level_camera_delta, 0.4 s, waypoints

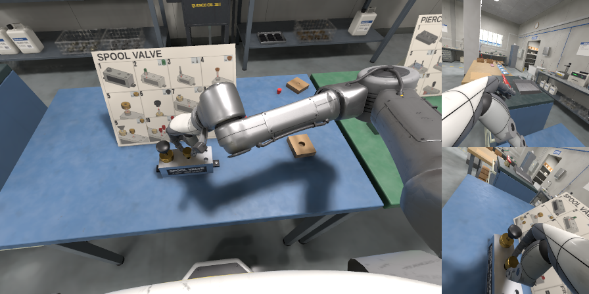R -101 484 340, 0 100 0, -89 0 45, 14, tips 15 28 134, 17 66 135, 7 49 68, -11 46 61. L -545 248 233, -14 66 74, 98 17 3, 104, tips 9 10 133, 25 -112 135, 6 -113 135, -11 -113 131. Base. Head -6 54. Camera 577, 0 81 59, 100 0 0

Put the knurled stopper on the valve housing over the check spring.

R500505501500500500486t501517496i503484494m500500500r500500500 L500500500500500500500 B500500500 E501500
